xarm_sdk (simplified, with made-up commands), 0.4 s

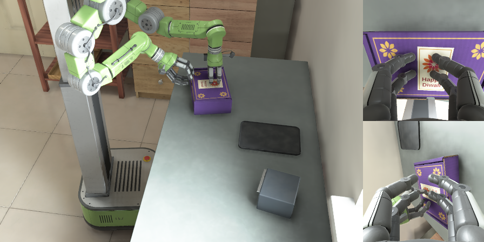R 378 -113 173, 78 -15 -61, -60 12 -79, 17, tips 18 -17 147, 18 16 147, -18 16 147, -18 -17 147. L 502 -10 93, 3 3 -100, 1 -100 -2, 29, tips 19 22 147, 18 -23 147, -18 -22 147, -18 21 147. Base. Camera 314 -1572 1208, 2 75 -66, 100 -3 -1
right.set_servo_cartesian([378.1, -113.0, 172.9, -127.8, 0.2, -101.2])
right.set_gripper_position(114)
right.move_thumb(18.5, -16.6, 146.8)
right.move_index(18.4, 16.2, 146.6)
right.move_middle(-18.4, 16.2, 146.8)
right.move_ring(-18.4, -16.7, 146.8)
left.set_servo_cartesian([502.5, -10.3, 92.8, -178.6, -1.8, 0.8])
left.set_gripper_position(193)
left.move_thumb(18.7, 21.9, 146.7)
left.move_index(18.4, -22.7, 146.7)
left.move_middle(-18.4, -22.3, 146.5)
left.move_ring(-18.4, 20.8, 146.5)
base.move(0.0, 0.0, 0.0)

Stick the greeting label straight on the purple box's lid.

right.set_servo_cartesian([380.7, -113.3, 171.9, -127.9, 0.1, -101.2])
right.set_gripper_position(272)
right.move_thumb(18.5, -30.2, 146.8)
right.move_index(18.4, 30.6, 146.7)
right.move_middle(-18.4, 30.7, 146.8)
right.move_ring(-18.4, -31.1, 146.8)
left.set_servo_cartesian([500.3, -7.5, 97.2, -177.4, -1.2, 0.8])
left.set_gripper_position(239)
left.move_thumb(18.8, 29.0, 148.3)
left.move_index(18.4, -22.4, 147.0)
left.move_middle(-18.4, -22.6, 147.2)
left.move_ring(-18.4, 27.0, 148.5)
base.move(0.0, -0.2, 0.0)
